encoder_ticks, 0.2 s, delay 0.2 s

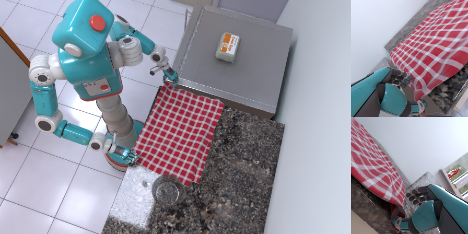R joints 26 23 -69 85 -6 -6 41, 312 58 938, 31 44 -84, 52 66 54, 38, tips 10 7 82, 14 55 83, 3 55 83, -8 55 80, -18 56 72. L joints -67 -10 44 121 66 -30 -15, 20 299 942, 17 -17 -97, -69 -73 1, 38, tips 10 -7 82, 14 -55 83, 3 -55 83, -8 -55 80, -18 -56 72. Torso joints 521. Camera 614 129 2122, -34 12 -93, 27 96 3
2344,2313,1267,3010,1974,1977,2517,38,10,7,82,14,55,83,3,55,83,-8,55,80,-18,56,72,1288,1930,2554,3429,2802,1702,1881,38,10,-7,82,14,-55,83,3,-55,83,-8,-55,80,-18,-56,72,521

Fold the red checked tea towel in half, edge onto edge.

2329,2403,1269,3135,1986,1949,2525,38,9,7,82,14,55,83,2,55,83,-8,55,80,-18,56,72,1288,1880,2654,3482,2849,1598,1849,38,10,-6,82,13,-54,83,3,-54,83,-8,-55,80,-18,-56,72,522
